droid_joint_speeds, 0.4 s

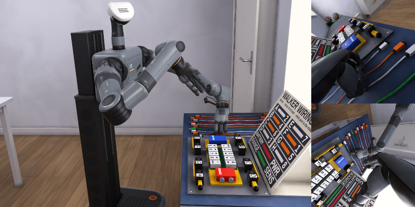R joints 34 66 -7 132 -103 83 126, 455 -145 291, 69 -24 -68, 0 94 -33, 96, tips 17 -13 122, 29 106 123, 6 107 125, -18 107 121. L joints 51 51 -65 99 92 -51 -41, 538 63 4, 1 0 -100, -5 100 0, 3, tips 17 -32 108, 25 -60 109, 6 -44 75, -13 -40 67. Torso joints 559. Base. Camera 609 -1358 623, -26 92 -30, 97 26 -5

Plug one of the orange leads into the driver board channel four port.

[0.00, 0.00, -0.01, -0.01, 0.00, 0.00, 0.00, 0.00, 0.000, 0.000, 0.000, 0.000, 0.000, 0.000, 0.000, 0.000, 0.000, 0.000, 0.000, 0.000, -0.01, -0.03, -0.01, -0.05, -0.01, 0.01, -0.03, 0.97, 0.000, 0.000, 0.000, 0.000, 0.000, 0.000, 0.000, 0.000, 0.000, 0.000, 0.000, 0.000, 0.000, 0.000, 0.000, 0.000]
